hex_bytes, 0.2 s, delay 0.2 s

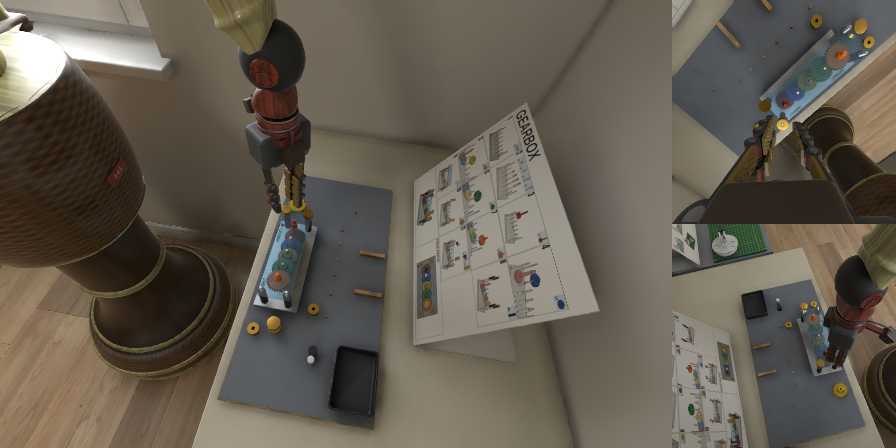R -69 485 394, -1 100 -1, -76 -1 -65, 28. Base. Camera 606, 5 82 57, 100 -6 0

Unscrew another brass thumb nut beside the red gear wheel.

800800800800800800C9D800800800
